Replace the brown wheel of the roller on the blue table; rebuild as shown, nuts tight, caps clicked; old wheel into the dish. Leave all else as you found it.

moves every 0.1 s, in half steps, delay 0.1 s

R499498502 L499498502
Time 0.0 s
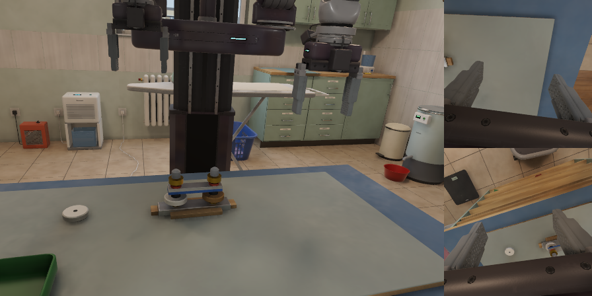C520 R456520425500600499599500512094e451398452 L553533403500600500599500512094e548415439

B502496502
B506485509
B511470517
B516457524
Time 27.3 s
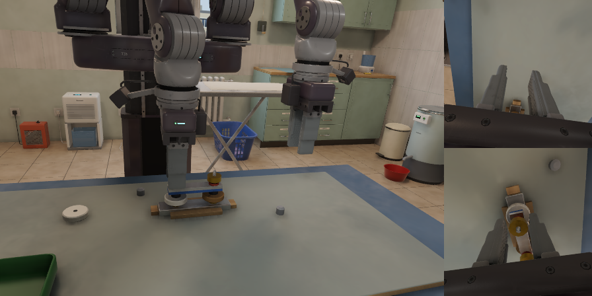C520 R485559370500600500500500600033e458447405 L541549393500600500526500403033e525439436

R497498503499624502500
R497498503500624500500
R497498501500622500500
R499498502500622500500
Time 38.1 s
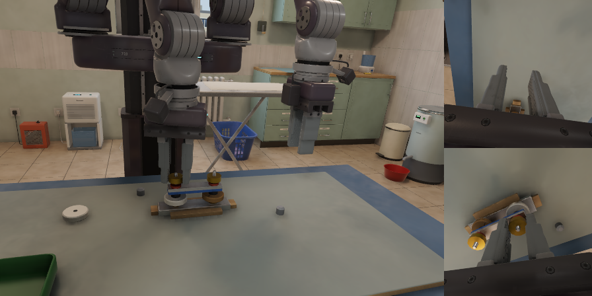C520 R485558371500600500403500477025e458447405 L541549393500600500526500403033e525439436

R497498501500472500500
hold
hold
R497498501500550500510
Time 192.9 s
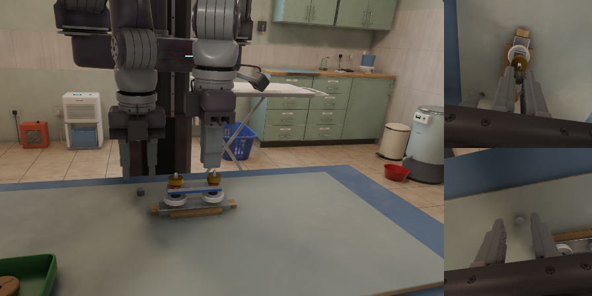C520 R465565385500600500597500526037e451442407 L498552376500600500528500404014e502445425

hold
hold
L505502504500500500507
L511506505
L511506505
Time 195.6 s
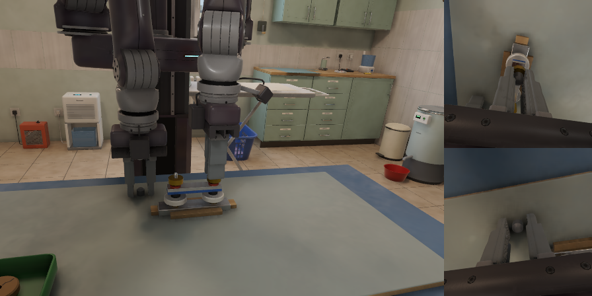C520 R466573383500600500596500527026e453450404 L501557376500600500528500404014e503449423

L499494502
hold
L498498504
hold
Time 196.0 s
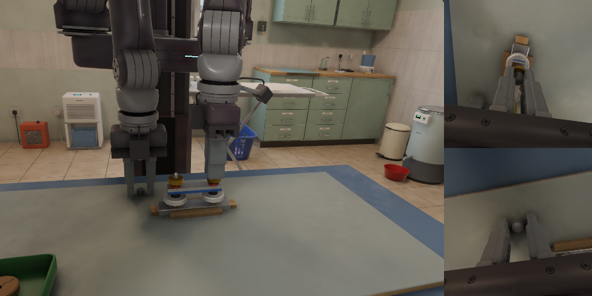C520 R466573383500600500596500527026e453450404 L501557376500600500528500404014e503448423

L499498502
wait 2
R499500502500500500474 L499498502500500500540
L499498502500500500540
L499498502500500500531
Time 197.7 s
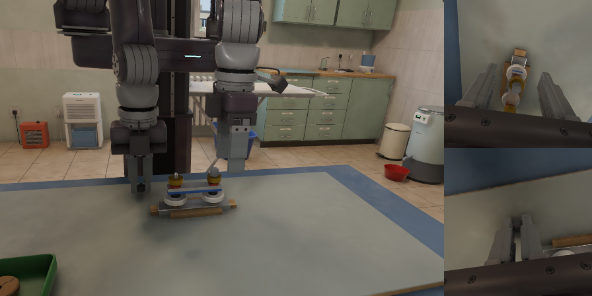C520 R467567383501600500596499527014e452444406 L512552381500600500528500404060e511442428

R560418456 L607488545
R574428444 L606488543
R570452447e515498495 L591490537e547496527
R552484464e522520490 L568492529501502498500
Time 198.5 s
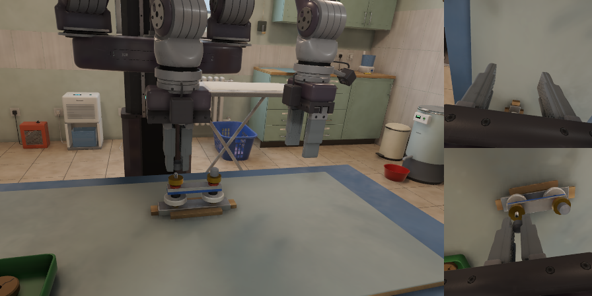C520 R485552369500600500596500527014e457443406 L542549392500600500526500403060e525439436

hold
R498502506500500500507
R496506509
R495506511
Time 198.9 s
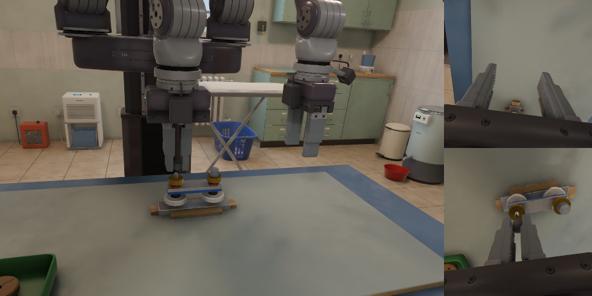C520 R485552369500600500596500527014e457443406 L542549392500600500526500403060e525439436

R496504509
R497506507
R498508506
R497510503
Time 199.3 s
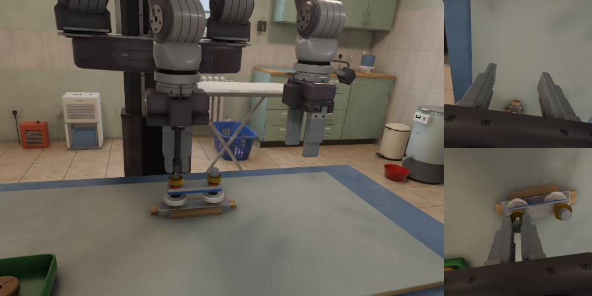C520 R485554371500600500596500527014e457443406 L542549392500600500526500403060e525439436

R497510501
R497508501
hold
hold
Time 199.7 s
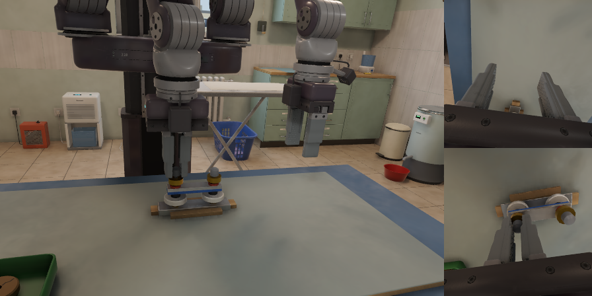C520 R484556371500600500596500527014e457445406 L542549392500600500526500403060e525439436

R499498502
hold
R499500502
R499504502
R499506502
R497508501
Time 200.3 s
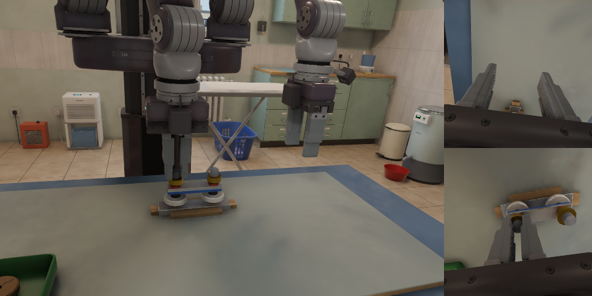C520 R485556371500600500596500527014e457445405 L542549392500600500526500403060e525439436

R497510501
R497512501
R499512502
hold
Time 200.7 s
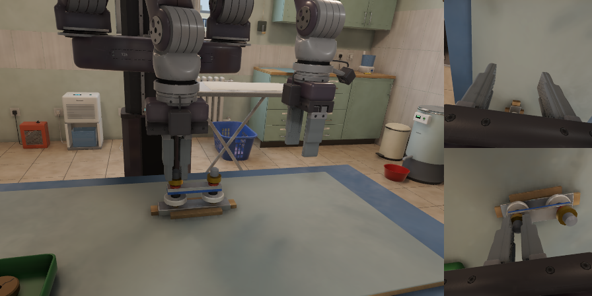C520 R485557371500600500596500527015e458446405 L542549393500600500526500403060e525439436

R498510504
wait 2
R498504504
R499500502
R499496502
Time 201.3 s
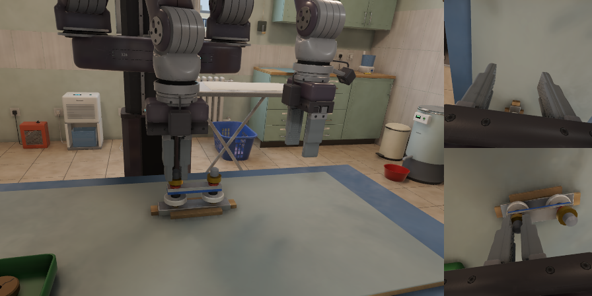C520 R485557371500600500596500527014e458446405 L542549392500600500526500403060e525439436

R499494502
R499496502
R498498504
hold
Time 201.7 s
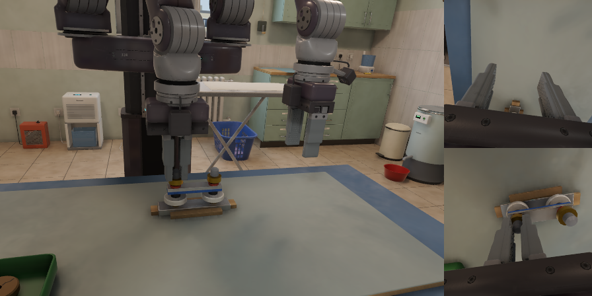C520 R485557371500600500596500527014e458445405 L542549392500600500526500403060e525439436

hold
R499498502
hold
R499498502500500500540
R499498502500500500540
R499498502500500500537
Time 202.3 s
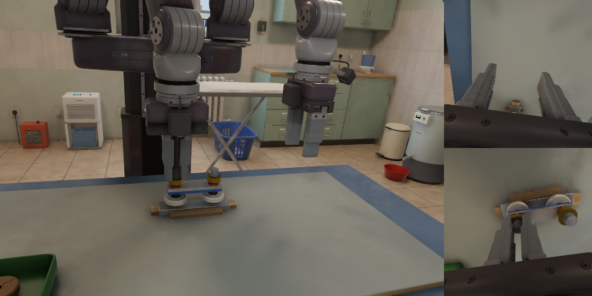C520 R485557371500600500596500527038e458445405 L542549392500600500526500403060e525439436

hold
hold
hold
R497496503
R492480503
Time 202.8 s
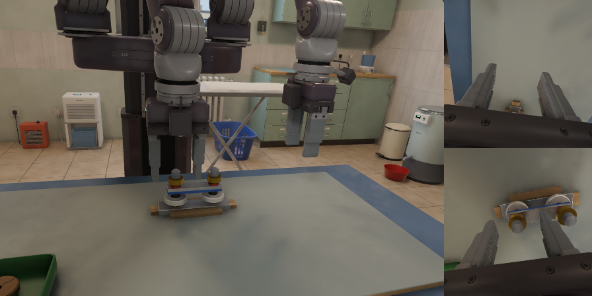C520 R485557371500600500596500527060e458445405 L542549392500600500526500403060e525439436

R485464505
R462454512
R439452522
R419454527
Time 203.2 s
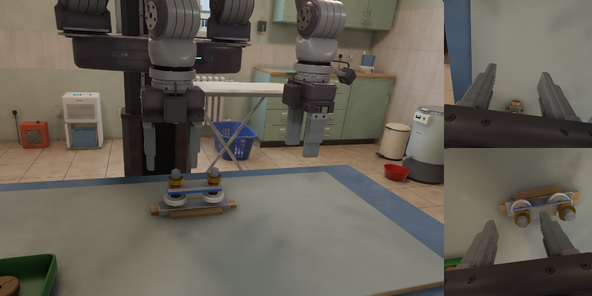C520 R480549372500600500596500527060e452436408 L542549392500600500526500403060e525439436

R411460530
R411464530
R418468528499502502500
R436476523
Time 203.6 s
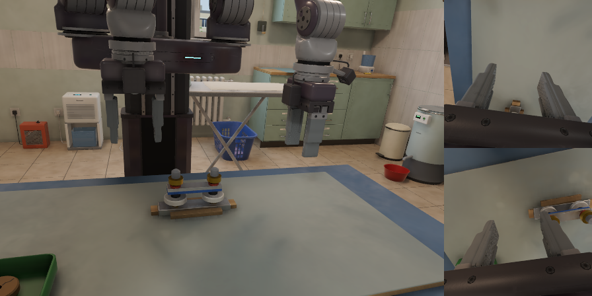C520 R462541378501600500596499526060e441425413 L542549392500600500526500403060e525439436

R454482517
R475490509
hold
R497498501502500501500
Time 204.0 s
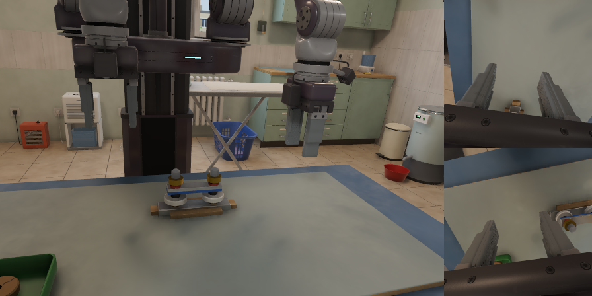C520 R454538381500600499597500526060e437423415 L542549392500600500526500403060e525439436

hold
hold
hold
hold
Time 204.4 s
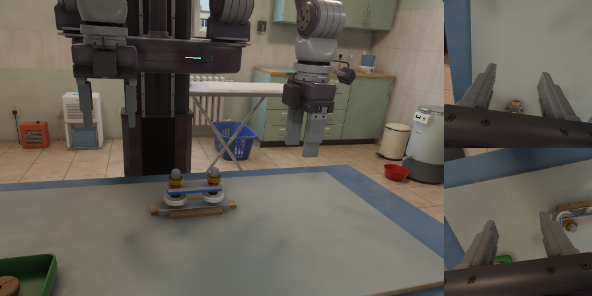C520 R454538380500600500597500526060e437423414 L542549392500600500526500403060e525439436

hold
hold
hold
hold
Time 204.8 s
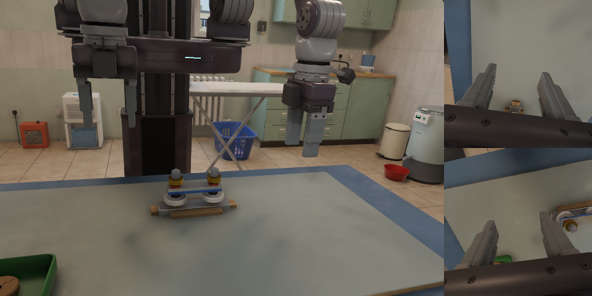C520 R454538380500600500597500526060e437423414 L542549392500600500526500403060e525439436

hold
hold
hold
hold
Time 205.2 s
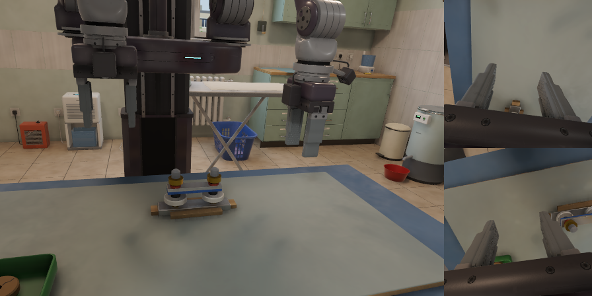C520 R454538380500600500597500526060e437423414 L542549392500600500526500403060e525439436

done
